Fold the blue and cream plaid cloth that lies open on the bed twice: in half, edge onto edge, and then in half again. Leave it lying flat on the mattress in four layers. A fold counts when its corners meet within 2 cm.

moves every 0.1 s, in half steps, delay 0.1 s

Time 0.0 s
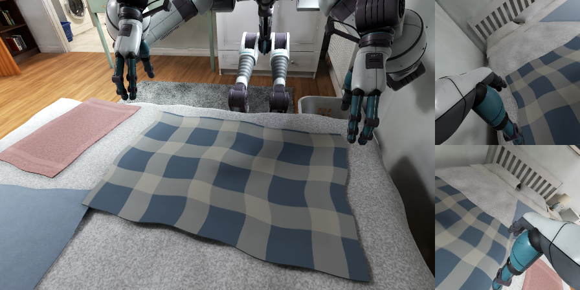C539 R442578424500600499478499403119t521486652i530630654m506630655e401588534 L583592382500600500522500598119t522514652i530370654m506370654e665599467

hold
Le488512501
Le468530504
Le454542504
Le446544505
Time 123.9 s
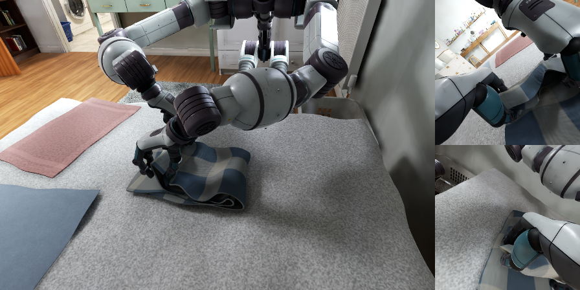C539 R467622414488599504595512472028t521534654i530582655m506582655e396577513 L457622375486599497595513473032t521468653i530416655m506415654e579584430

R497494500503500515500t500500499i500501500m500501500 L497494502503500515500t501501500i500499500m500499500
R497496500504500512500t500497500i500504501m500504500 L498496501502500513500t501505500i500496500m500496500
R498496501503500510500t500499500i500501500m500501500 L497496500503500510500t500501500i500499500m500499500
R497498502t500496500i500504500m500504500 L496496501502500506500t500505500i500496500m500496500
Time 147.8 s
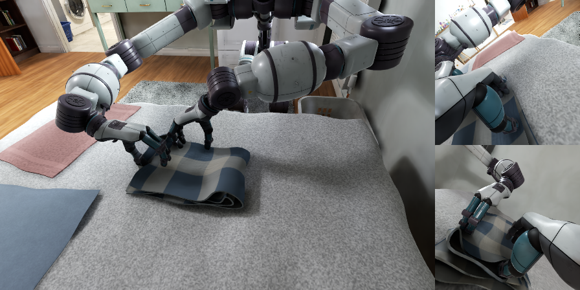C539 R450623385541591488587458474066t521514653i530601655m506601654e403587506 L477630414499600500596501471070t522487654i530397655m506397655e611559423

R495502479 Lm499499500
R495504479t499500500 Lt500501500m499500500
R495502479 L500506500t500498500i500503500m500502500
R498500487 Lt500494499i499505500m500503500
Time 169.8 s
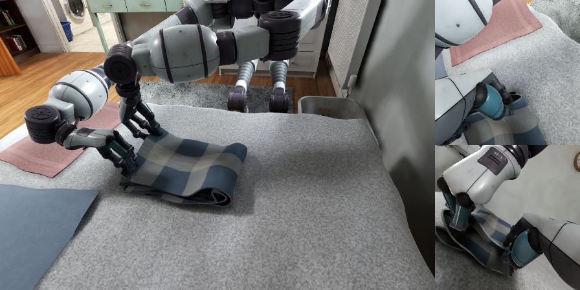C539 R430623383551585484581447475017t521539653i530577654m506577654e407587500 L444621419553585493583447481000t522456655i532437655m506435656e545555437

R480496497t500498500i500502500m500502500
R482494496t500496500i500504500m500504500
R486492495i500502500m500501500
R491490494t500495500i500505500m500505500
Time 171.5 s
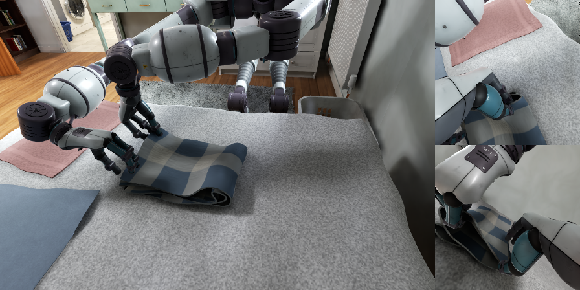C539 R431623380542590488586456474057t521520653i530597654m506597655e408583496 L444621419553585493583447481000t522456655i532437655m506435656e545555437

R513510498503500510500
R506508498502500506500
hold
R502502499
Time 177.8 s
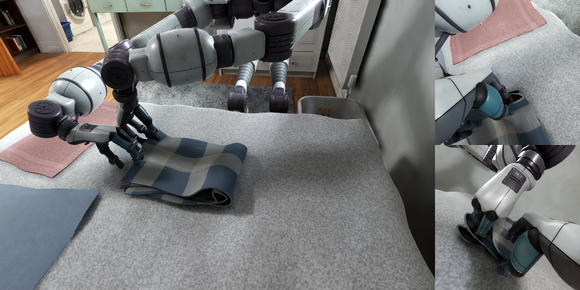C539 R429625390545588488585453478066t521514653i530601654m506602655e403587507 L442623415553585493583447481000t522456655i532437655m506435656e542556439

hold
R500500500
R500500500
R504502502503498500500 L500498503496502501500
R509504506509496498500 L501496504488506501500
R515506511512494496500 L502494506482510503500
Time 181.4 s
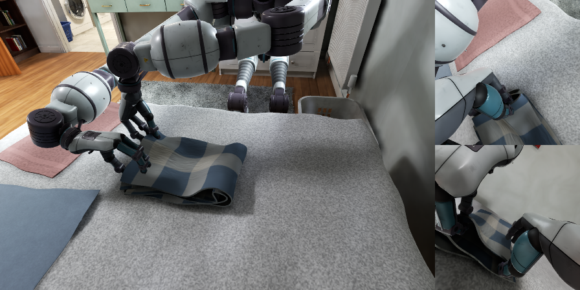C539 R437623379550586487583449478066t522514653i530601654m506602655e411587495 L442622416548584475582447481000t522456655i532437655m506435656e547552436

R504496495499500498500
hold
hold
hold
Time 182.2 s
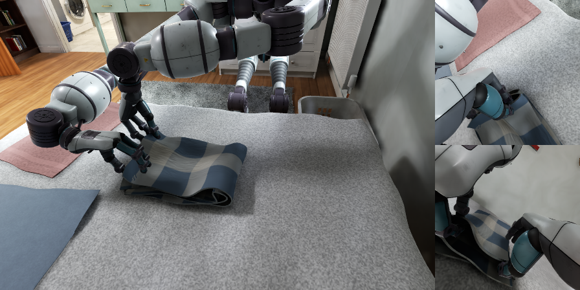C539 R438622378551585486582448478066t522514653i530601654m506602655e411587495 L442622416548584475582447481000t522456655i532437655m506435656e547552436

R495502484 Lt500482495i498508497m500505497
R496502481 Lt500492497i499498499m500499498
R491500482497502502500 Lt500493499i500494501
R485498483495504504500 L496498501t500496498i500490501m500497499
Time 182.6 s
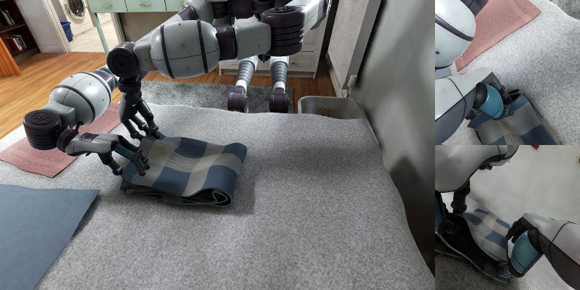C539 R437622375550586487583448478066t522514653i530601654m506602655e414586490 L442622416548584475582447481002t521457655i530436655m505433655e547552436

R481498487496506501500 Lt500492498i500494499m500500499
R477496492496508498500 L494498502t500495497i500491497m500497499
R472494496496508498500 L491500502t500494498i500492498m500500499
R468490501493508498500 L485498503t500499498i500491497m501498499
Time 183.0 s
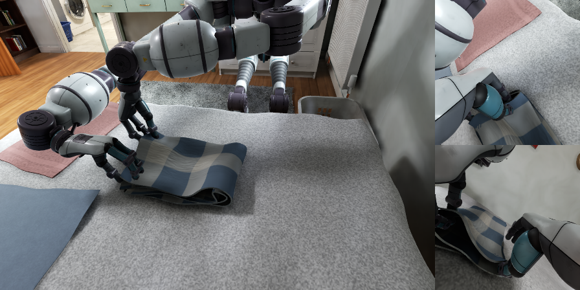C539 R432621372549585482582447476066t522514653i530601654m506602655e414585490 L441622416548584475583447481004t521453653i530428654m505429655e546552437

R466488505492510499500e476498528 L484496505t500503500i500492499m501497500
R461486511492510499500 L482492506t500508500i500493499m501492500
R458484514493508498500 L481488504t500509500i500500501m500493500
R458484514495506496500 L484484502t500509501i500501502m500493500
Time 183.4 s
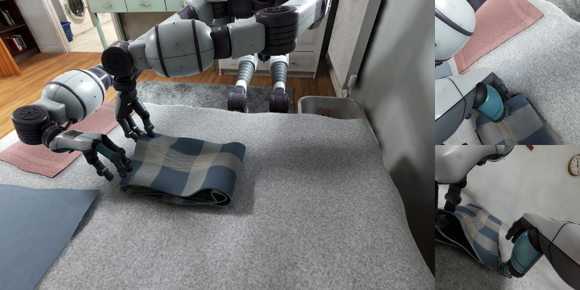C539 R425619373549583474579445474066t522514653i530601654m506602655e409585496 L438620417548584475583447481015t521457652i530418653m506424654e542551439

R463486514495502496500 L485478503t500507501
R474488512 L491464502t500507501i500496501m499495501
R484494509 L497450500t500503500i500499500m499499500e498468501
R494498505500500500500 L509438496t500505500i500496500m500496500e511460495
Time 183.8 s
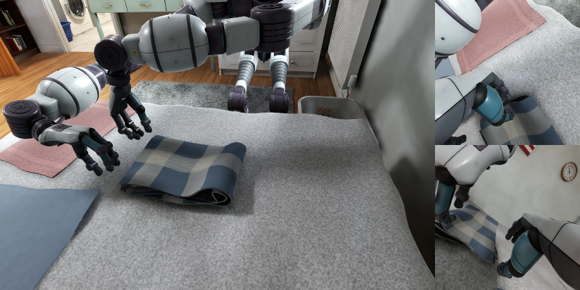C539 R418616376550581470578443474066t522514653i530601654m506602655e408585498 L435614417548584475582447481027t521466653i530418655m506418655e540547441

L526434491500498500500t500506500i500494500m500494500e527462485
L551436478501490502500t500510500i500490500m500490500e551466472
L570446463502482503500t500511500i500489500m500489500e573470464
L575460457502474503500t500512500i500489500m500489500e578474465
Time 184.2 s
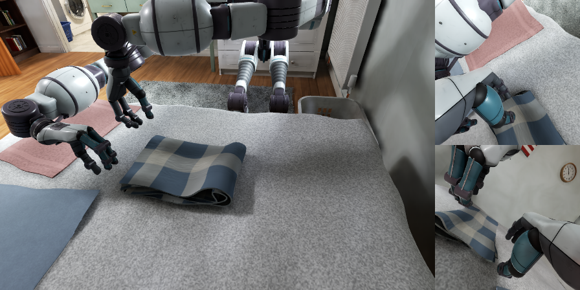C539 R417616376550581470578443474066t522514653i530601654m506602655e408584498 L443601414549584477584448485043t521473653i530410655m506410654e550540435

R500500500 L571474458502466503500
L564484458502464503500
L558488457501464504500
L551494458501464504500
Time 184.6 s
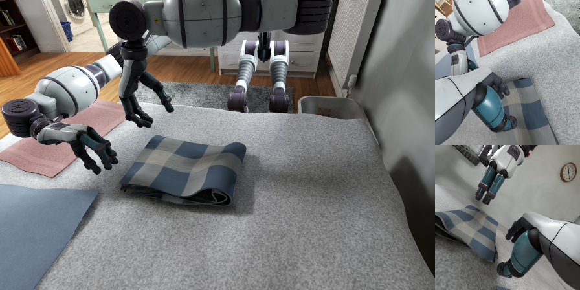C539 R417616376550581471578443474066t522514653i530601654m506602655e408585498 L457595406550586490587451505061t521483653i530401655m506401655e565538429

L546496458502464506500
L544498458504464505500e543494488
L544500458502466503500
L539500459501466504500
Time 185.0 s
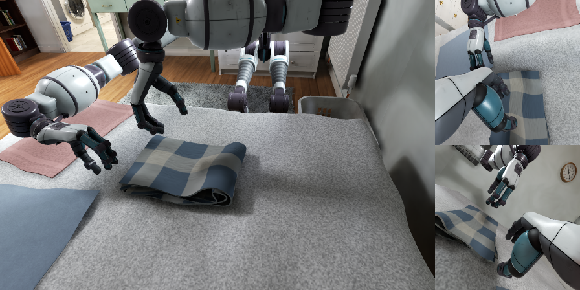C539 R417616376550581470578443474066t522514653i530601654m506602655e408584498 L467595397547588505584453528061t521483653i530401655m506401655e575537426

L536504458501464504500
L534506455501464504500
L531506455501466504500
L528506454501466504500e528498497
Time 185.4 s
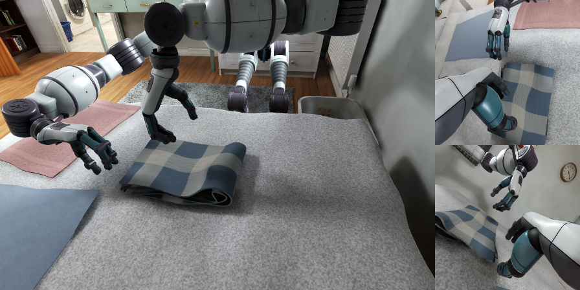C539 R417616376550581470578443474066t522514653i530601654m506602655e408584498 L475596388541589517575456548061t521483653i530401655m506401655e582538425

L527508453501464504500
L526510451502464506500
L522512449502466506500
L519516444499466506500
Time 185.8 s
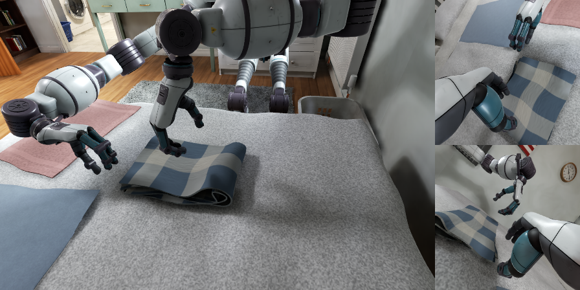C539 R417616376550581470578443474066t522514653i530601654m506602655e408585498 L480597378531590529562458566062t521483653i530401655m506401655e585540424

L515518442498466504500
L511524440500470503500
L503526440501476504500e475512503
L495528446500486503500e466512505
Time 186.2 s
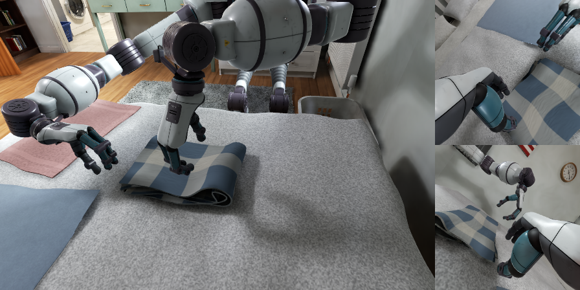C539 R417616376550581470578443474066t522514653i530601654m506602655e408584498 L482602366521591536546459579062t521483653i530401655m506401655e582543424

L492526456e459514505
L490526470
L490520480
L494512492
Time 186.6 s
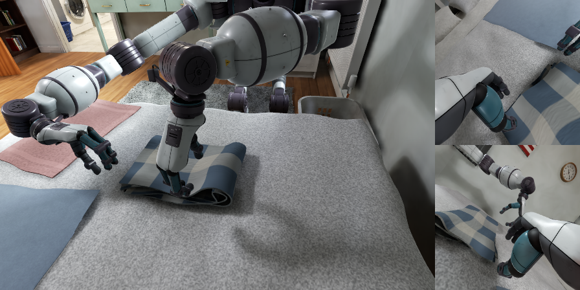C539 R417616376550581470578443474066t522514653i530601654m506602655e408585498 L481607357519591537543459581062t521483653i530401655m506401655e575546426

hold
hold
hold
L510508500502496499500t500502500i500498500m500498500
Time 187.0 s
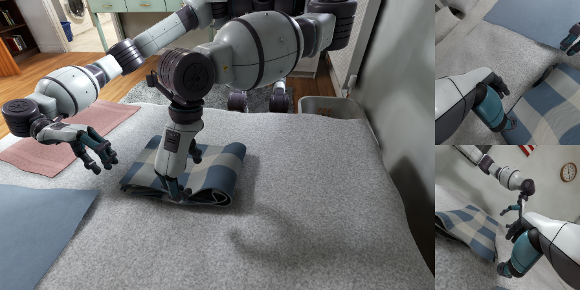C539 R417616376550581470578443474066t522514653i530601654m506602655e408585498 L480608357519591536543459581062t521483653i530401655m506401655e575546426

L517516500503492498500
L522530496506490498500i500498500m500498500
R500500500 L522540493508490497500
L520548497509490496500
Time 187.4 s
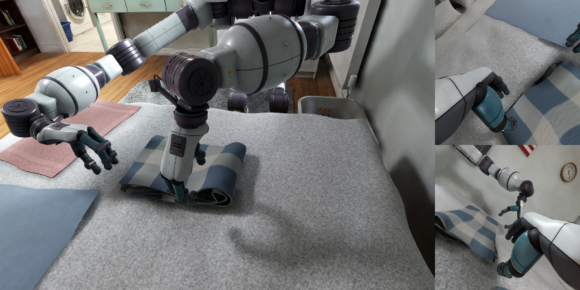C539 R417616376550581470578443474066t522514653i530601654m506602655e408585498 L484613357518590540538456582065t521485653i530399655m506399655e576549425

L517546503509490496500
L513536511506492498500
L511526519503494498500e519506496
L510514527e530496493
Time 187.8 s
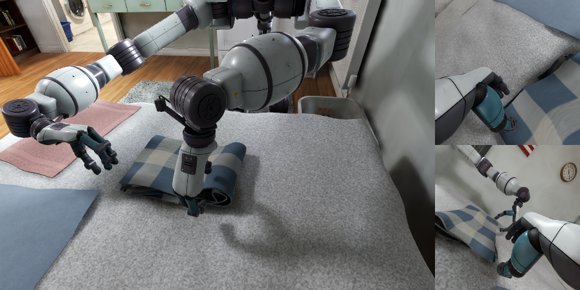C539 R417616376550581471578443474066t522514653i530601654m506602655e408585498 L487621358517587546531451581065t521485653i530399655m506399655e578553425

L506504532
L508498531
L508496531
L507494527
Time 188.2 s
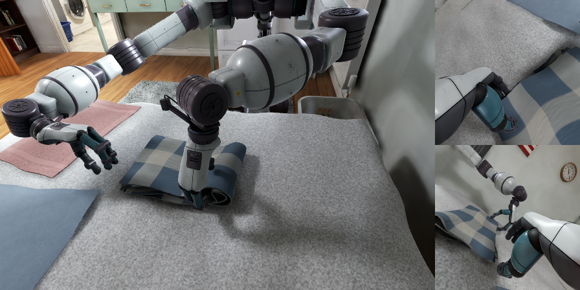C539 R417616376550581470578443474066t522514653i530601654m506602655e408585498 L489622365517587546530451582065t521485653i530399655m506399655e585553423

L505492524
L502494513
hold
hold
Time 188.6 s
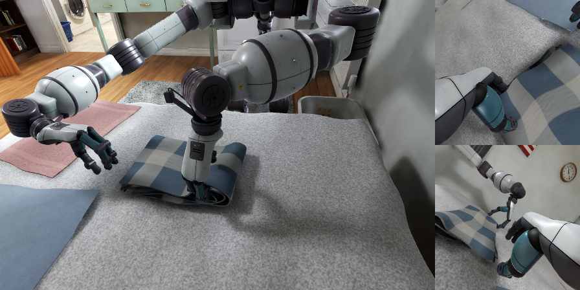C539 R417616376550581470578443474066t522514653i530601654m506602655e408585498 L490621369517587546530451582065t521485653i530399655m506399655e588552423

hold
hold
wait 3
L498500497t500497500i500503500m500504500
L496500495503500500500t501496500i500502500m500501500
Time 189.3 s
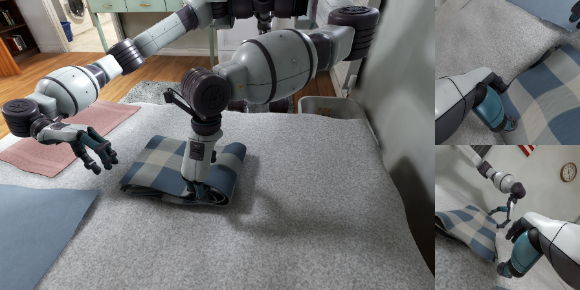C539 R417616376550581470578443474066t522514653i530601654m506602655e408585498 L490621369517587546530450581065t521485653i530399655m506399655e588552423

L496500495t500498500i500501500m500501500
L498500497t500496500i500503500m500503500
L499498496t500496500i500505500m500505500
L499498496t500496500i500505500m500505500
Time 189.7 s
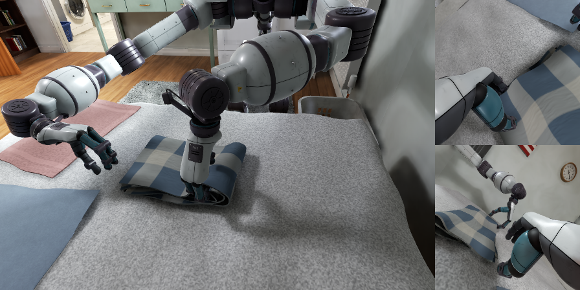C539 R417616376550581470578443474066t522514653i530601654m506602655e408585498 L489621368517586548530449581059t521481653i530402655m506402655e586553423

L498496494t500496500i500505500m500505500
L498496494t500495500i500506500m500505500
L498496494t500497500i500506500m500505500
L498496497t500496500i500506500m500505500
